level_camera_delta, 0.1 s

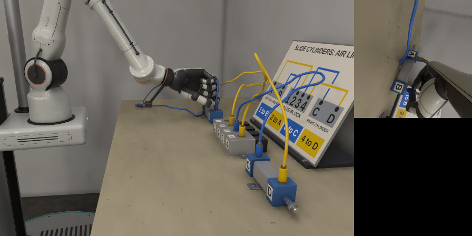R 149 263 1072, 81 40 -42, 46 -1 89, 0, tips 24 50 154, 26 81 156, 9 62 101, -14 58 90, -31 56 81. Base. Camera 332, 0 28 96, 100 0 0

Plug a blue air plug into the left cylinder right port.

R500502499t501504498i500497499m500500500r500500500l500500500 B500500500
